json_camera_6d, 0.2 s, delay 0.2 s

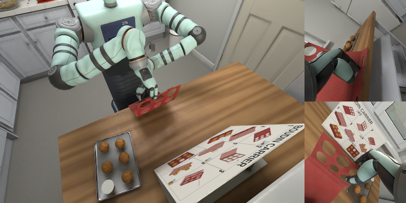R -7 -31 550, 1 56 83, 49 72 -49, 26, tips 13 13 105, 13 66 105, 5 37 63. L -60 2 789, 7 85 53, 42 -50 75, 0, tips 18 -37 67, 14 -40 105, 6 -36 62. Base. Camera 629, -5 -62 -78
{"right": {"position": [-0.007, -0.031, 0.550], "rotation": [0.872, -0.410, 0.268, 0.490, 0.723, -0.486], "gripper": 0.026, "thumb": [0.013, 0.013, 0.105], "index": [0.013, 0.066, 0.105], "middle": [0.005, 0.037, 0.063]}, "left": {"position": [-0.060, 0.002, 0.789], "rotation": [-0.904, -0.170, 0.393, 0.423, -0.502, 0.755], "gripper": 0.000, "thumb": [0.018, -0.037, 0.067], "index": [0.014, -0.040, 0.105], "middle": [0.006, -0.036, 0.062]}, "base": [0.000, 0.000, 0.000]}

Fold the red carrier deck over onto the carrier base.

{"right": {"position": [-0.040, -0.092, 0.561], "rotation": [0.872, -0.409, 0.271, 0.490, 0.705, -0.512], "gripper": 0.025, "thumb": [0.013, 0.012, 0.105], "index": [0.013, 0.064, 0.105], "middle": [0.005, 0.037, 0.063]}, "left": {"position": [-0.058, 0.009, 0.795], "rotation": [-0.904, -0.169, 0.394, 0.422, -0.511, 0.749], "gripper": 0.000, "thumb": [0.018, -0.037, 0.067], "index": [0.012, -0.051, 0.107], "middle": [0.005, -0.036, 0.063]}, "base": [0.000, 0.000, 0.000]}
